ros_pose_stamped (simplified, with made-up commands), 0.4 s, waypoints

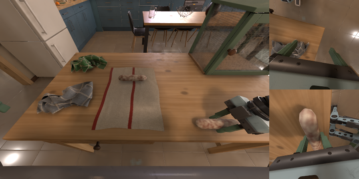R 352 -332 826, 0 35 -94, -100 -1 0, 42. L 359 470 941, 0 0 -100, 0 100 0, 110. Base. Head 0 50. Camera 225 0 1192, 64 0 -77, 0 -100 0
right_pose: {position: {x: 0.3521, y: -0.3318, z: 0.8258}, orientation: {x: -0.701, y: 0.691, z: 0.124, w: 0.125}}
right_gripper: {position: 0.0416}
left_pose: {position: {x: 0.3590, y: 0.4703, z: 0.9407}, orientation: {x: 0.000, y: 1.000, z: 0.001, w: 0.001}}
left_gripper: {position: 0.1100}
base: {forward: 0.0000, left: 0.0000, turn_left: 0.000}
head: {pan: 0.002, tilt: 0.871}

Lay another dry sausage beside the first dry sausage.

right_pose: {position: {x: 0.3664, y: -0.3118, z: 0.8636}, orientation: {x: -0.703, y: 0.689, z: 0.126, w: 0.121}}
right_gripper: {position: 0.0353}
left_pose: {position: {x: 0.3588, y: 0.4705, z: 0.9407}, orientation: {x: 0.000, y: 1.000, z: 0.001, w: 0.001}}
base: {forward: 0.0001, left: 0.0002, turn_left: 0.000}
